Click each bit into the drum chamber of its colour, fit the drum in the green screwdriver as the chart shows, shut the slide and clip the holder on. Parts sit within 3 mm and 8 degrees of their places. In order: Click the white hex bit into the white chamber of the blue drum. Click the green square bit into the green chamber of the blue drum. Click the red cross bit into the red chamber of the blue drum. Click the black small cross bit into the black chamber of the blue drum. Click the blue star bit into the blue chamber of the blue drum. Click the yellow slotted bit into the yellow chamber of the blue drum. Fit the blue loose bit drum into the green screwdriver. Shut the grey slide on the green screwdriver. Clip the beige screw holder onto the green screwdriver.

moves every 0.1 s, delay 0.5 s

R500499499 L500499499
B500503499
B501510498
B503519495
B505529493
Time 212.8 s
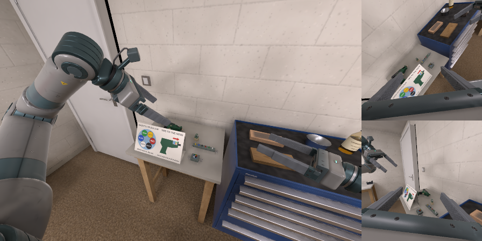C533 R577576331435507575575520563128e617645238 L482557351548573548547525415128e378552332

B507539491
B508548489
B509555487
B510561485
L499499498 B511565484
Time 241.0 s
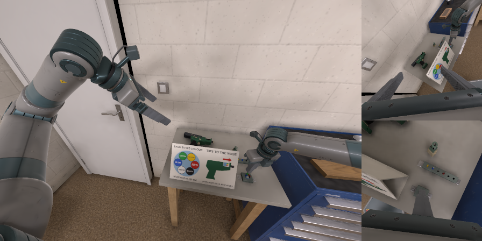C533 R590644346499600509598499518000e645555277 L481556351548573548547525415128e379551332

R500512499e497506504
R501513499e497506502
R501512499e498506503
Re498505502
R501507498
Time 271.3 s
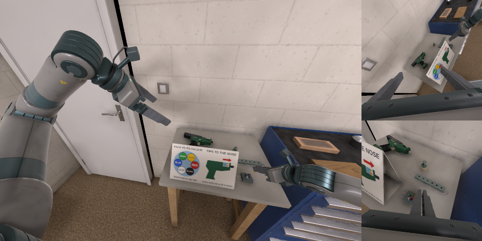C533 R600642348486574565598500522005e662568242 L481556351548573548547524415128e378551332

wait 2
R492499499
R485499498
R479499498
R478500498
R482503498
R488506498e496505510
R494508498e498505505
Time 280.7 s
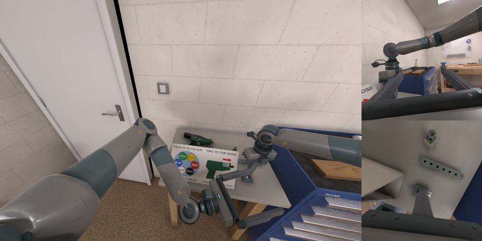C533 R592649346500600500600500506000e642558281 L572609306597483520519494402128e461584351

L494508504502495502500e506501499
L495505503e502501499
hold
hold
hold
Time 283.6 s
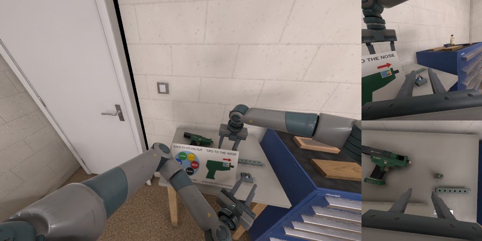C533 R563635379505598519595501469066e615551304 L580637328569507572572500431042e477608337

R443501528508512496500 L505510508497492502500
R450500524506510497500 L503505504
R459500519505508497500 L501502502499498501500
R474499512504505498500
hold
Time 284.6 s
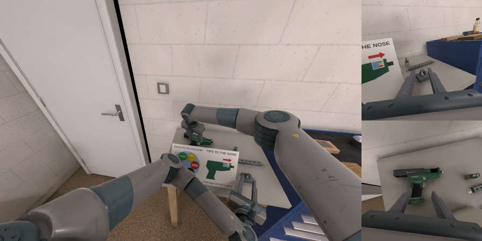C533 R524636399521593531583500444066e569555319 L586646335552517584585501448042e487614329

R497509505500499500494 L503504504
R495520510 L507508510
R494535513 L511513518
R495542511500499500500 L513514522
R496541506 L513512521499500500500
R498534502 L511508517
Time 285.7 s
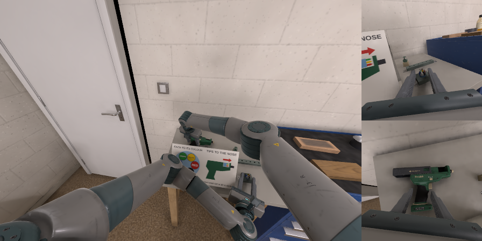C533 R522652404521593531583500445060e561567319 L590651343551518584585500448042e487614328

hold
hold
hold
L500499498
hold
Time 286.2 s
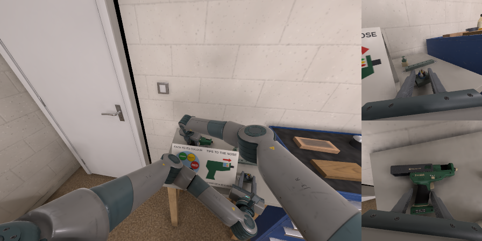C533 R522655404521593531583500445060e561569319 L591651345551518584585500448042e487614329

hold
R500499499500500500460 L500499499500500500460
R500499499500500500460 L500499499500500500460
R500499499500500500460 L500499499500500500476
R500499499500500500490
R500492499500500500490 L500498499
R500479499500500500490 L500496499
R506462496501498498500 L500493499
R517447492503495495500 L500488498
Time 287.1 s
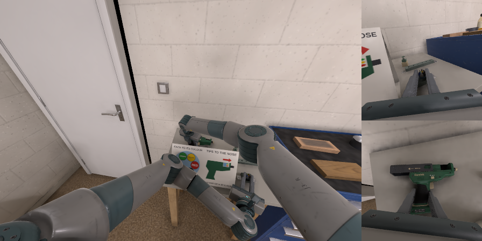C533 R522655404521593531583500445042e561569319 L591651345551518584585500448023e487614329

R531441486505492491500 L499479496501501499500e499488508
R544444481507489488500e551451494 L497466493502503499500
R553449478508487486500e556450489 L492461486504508497500
R558453476508486485500 L485464477506514496500
R558454476508486484500 L478472469508519494500
R558454476507486484500 L471478465509521493500
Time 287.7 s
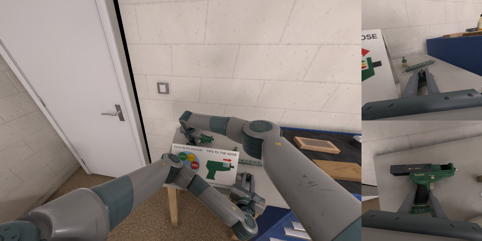C533 R525644402522592533585499447042e568559319 L591649344551518584585500448023e487613329

R557454475508486484500 L465479465510523493500
R558454474508486484500e550461471 L459478465510523493500e451479525
R557456471508486483500e547462468 L453473467509524494500
R555458468507486482500e544464466 L447469470508524495500e432471525
R552462461507487481500e541468465 L443464477507524497500e410476520
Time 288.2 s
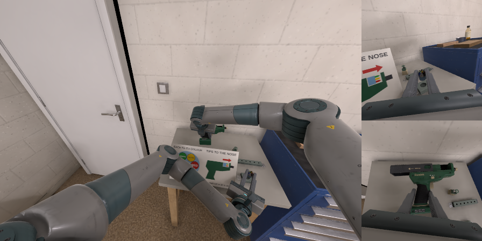C533 R546625395531582548592487463042e591539313 L586637337565510575576500435023e478606338

R549466455507488479500e538471465 L441460485506523499500e395472515
R545472448507489478500e533475467 L442456497504521501500e389463508
R541477443506490478500e527480470 L447454509502518503500e396445504
R535483444505492479500e521485476 L454453522500514505500e409429499
R529487450504494482500e514490483 L461454532498510507500
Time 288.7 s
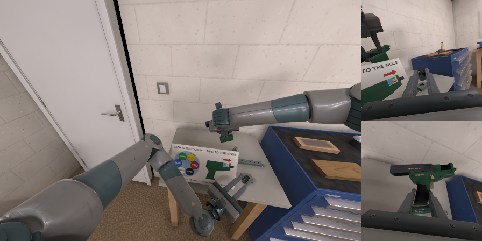C533 R571606383538567564592466481042e611524300 L567625323587496549549504413023e454596347

R520491464503496487500e509494489 L469453541497506509500
R512494479 L475453545495503509500
L481451548494501509500
L487449549493499508500
L493447548494499508500
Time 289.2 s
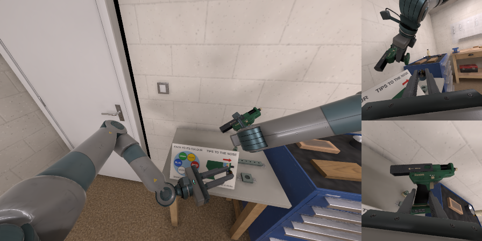C533 R586598364544551574582444489042e623515288 L548610326596498528528508404023e415575350

L499446546494498508500
L506445544494499508500
L513444541494500509500
L522446538495501510500
L530448534495502512500
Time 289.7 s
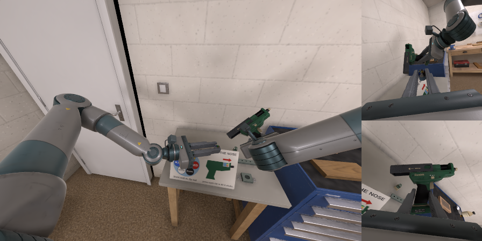C533 R590596357546546576577437491042e624514286 L539591345596512523523504403023e398545344

L540455529496503515500
L550462524497504517500
L558474519498505519500
L564486514498504521500
L566499510498504522500e604463488
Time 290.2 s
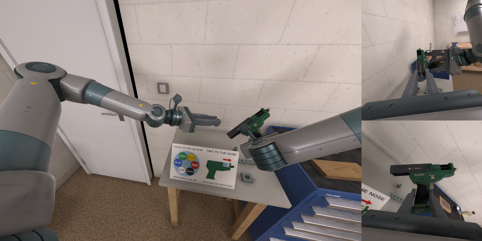C533 R590596357546546576577437491042e624514286 L545568364594527521522498403023e403518338

L567508507498503522500e607476487
L561513505498502521500e600491489
L551514503498501517500e585500490
L535511501499500512500
L518506500
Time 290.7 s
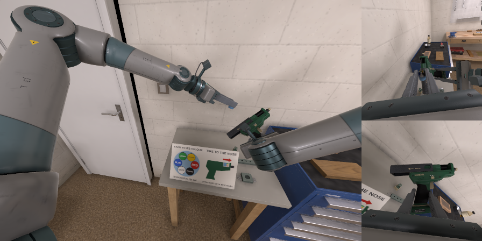C533 R590596357546546576577437491042e624514286 L567558373584552513516498401023e436493333

L506502500500500502500
L499499499
hold
hold
hold
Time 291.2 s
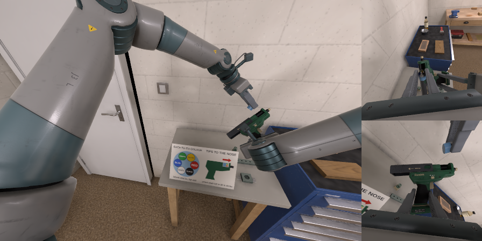C533 R590597357546546576578438491042e623514286 L586563375571570509514499401023e466491329

hold
hold
hold
hold
hold
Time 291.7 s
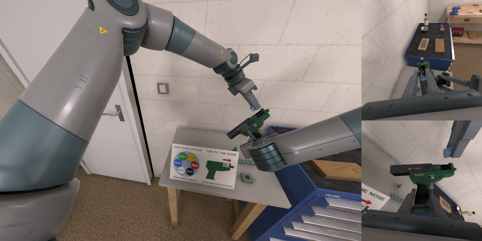C533 R590597357546546576577437491042e624514286 L587564375570571509514499401023e468491329

R498498499 L498498499
L497498499
hold
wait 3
L502502499
L505505499
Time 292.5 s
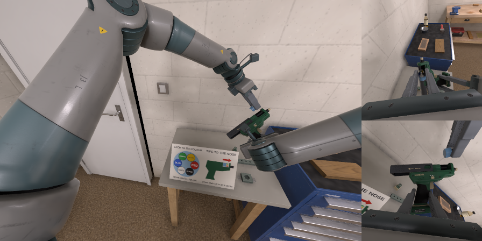C533 R590597357546546576578438491042e623514286 L587564375570571509514499401023e467491329

L509508499500501501500
L511510499
L512511499
L512512499
L510510499501500500500
L507508500
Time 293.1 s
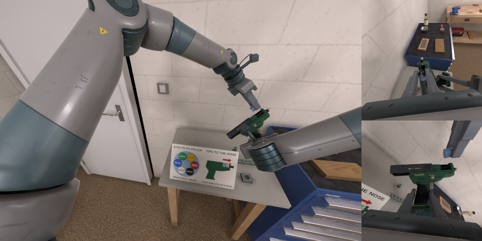C533 R590597357546546576578437491042e623514287 L588565375570571509514499401023e469492329

L504506500
L501505500
R498497499 L501504500
L501503500
R498497499502500499500 L502503501
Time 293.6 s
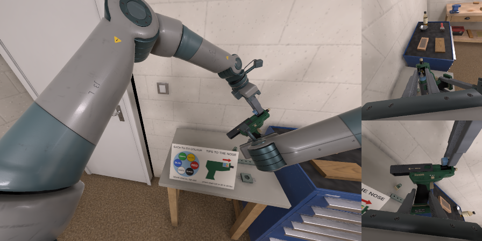C533 R590597357546546576578438491042e623514286 L593569375570571508513499401023e474496330

L503502501
hold
hold
L499500499500500500500
L499499499
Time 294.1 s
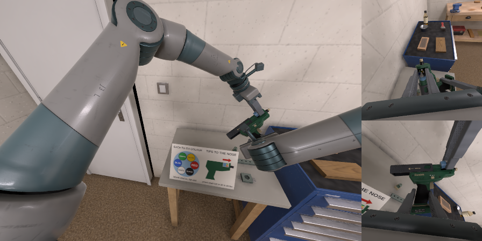C533 R590597357546547576578437491042e623514286 L594572376570571509513500401023e475497331

hold
hold
L499500499500500500510
L499500499500500500507
hold
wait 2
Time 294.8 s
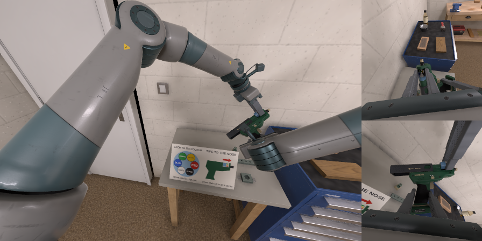C533 R590597357546547575578438491042e623515287 L595572376569571508512499401023e476498331

hold
L491499498
L477501497500500501500
L461510495499500503470
L450524494499500505500
L446538493499500506500
L445547492499500507500
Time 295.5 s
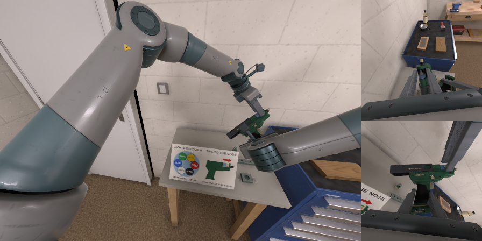C533 R590597357546546576577437491042e623515287 L595573376569572508512499401030e476499331

L445551492499501507500e478505508
L445551492499501508500e479506508
L447552493499500508500e483509509
L453554493499500508500e489514511
L469551496499500506500e500518512
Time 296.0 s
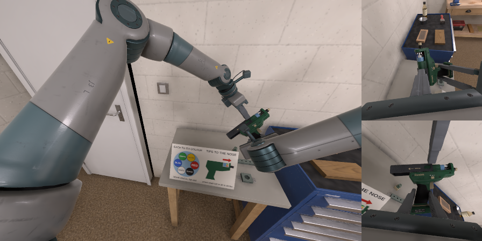C533 R590597357546545576577437491042e623515287 L578583374565576507513499401000e465496333

L492543499
L507529500
hold
L505505499
hold
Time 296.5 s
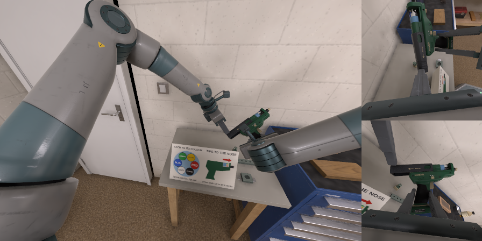C533 R590597357546545576577437491042e623514287 L558604372557582506512499401000e458499336

hold
hold
hold
hold
L500499499
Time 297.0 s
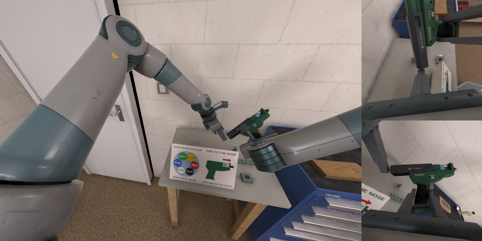C533 R590597357546545576577437491042e623514287 L560612372556583506512499401000e462503338

L500499499
hold
hold
L503494500501500500500
L507489500
L514482501501499499500
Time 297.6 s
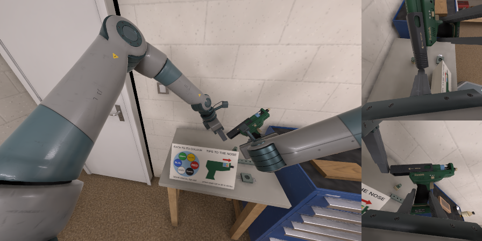C533 R590597357546545576577437491042e623515287 L560612372556583506512499401000e462503338

L519479501
L522475501
R498498499 L523474502
L521477501
L517481501
L513485500
L509488500
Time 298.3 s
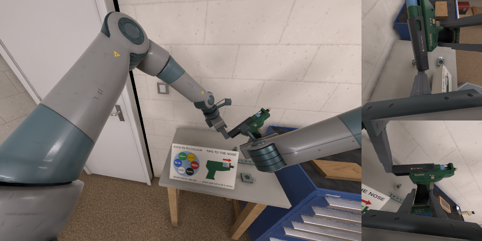C533 R590597357547545576577437490042e623515287 L566607373556582507513499401000e466501336

hold
hold
hold
hold
L486500502501500501500
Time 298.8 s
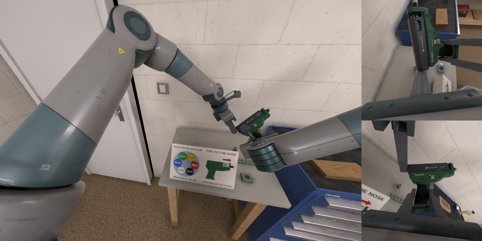C533 R590597357547545576577437490042e623515287 L572600374556582507513499401000e470499334

R497498496499499499500 L473504507501499504500e486504507
R496494485495501499500 L464510524500496509500e488512511
R495487472491505500500 L464516539498492514540e498524516
R493482457485508500500 L471520550497488517540e513534517
R492479447481510500500 L478523550496485517540e524539516
R492477440479511500500 L491526540497482515500e532540512
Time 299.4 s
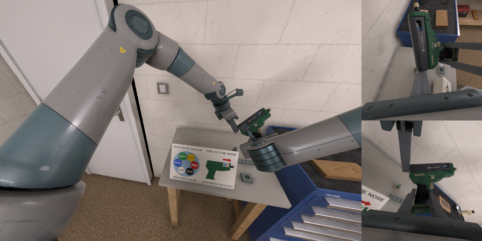C533 R590597357546545576577438490042e623514287 L572599374556583507513500401000e469499334

R492476439479511500500 L503530527498479511500e536540509
R492478445481510500500 L517533512499477507500e539537504
R493481455485508500500 L527535501500476504500e540535500
R495487471491506499500 L534536494501476501500e541534497
L538536489501476499500e541534495
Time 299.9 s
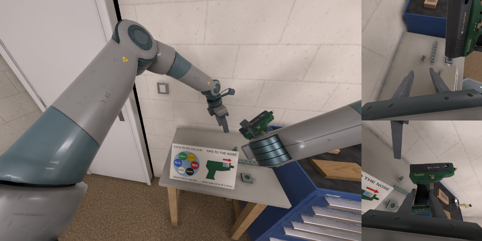C533 R588592343552558562577436495042e620503282 L560606391538592510526500403055e472509339

R499496494 L539537487501476498500e541536493
L540536485501476498500e541539491
L539536485501476498500e541543489
R498498499501500500500 L538534485501477498500e541547488
R498498499 L532530487501480498500e535544488
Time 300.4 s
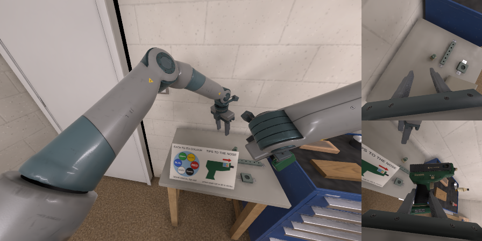C533 R586585325558571541577436501042e616494277 L568620395525595518554501416055e487522340

L525524489501483499500e527540489
L514514493501489499500
L507506496
hold
hold
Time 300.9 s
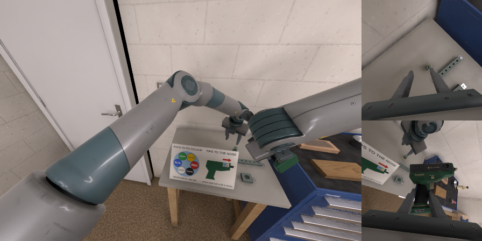C533 R586585324558571540577436501042e616494277 L586636389519594526580500440055e503538335

hold
hold
hold
hold
R498497499
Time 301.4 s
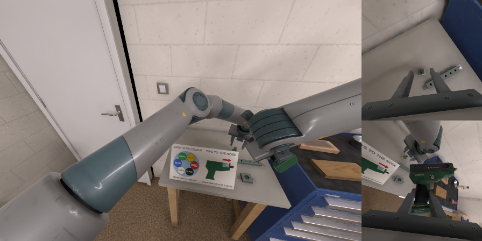C533 R586586325558571540577436501042e616494277 L590641388517594529586500449055e507544333

L496499498
hold
hold
L498498499
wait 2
L499505501500501500500e499514501
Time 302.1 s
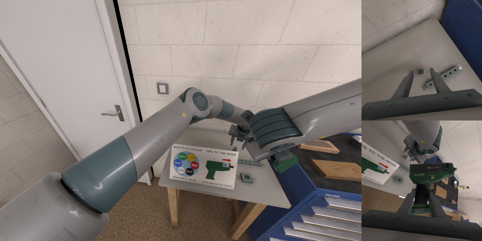C533 R586586325558571540577436501042e616494277 L590641388517594529586500448055e507543334

L499512504501502500500e497526505
L499521506500503500500e498536505
L500525508e499542503
Re500502500 L500528508e502544501
L501528507e504544497
Re500501501 L501524505e505537496
L501518503e505531494
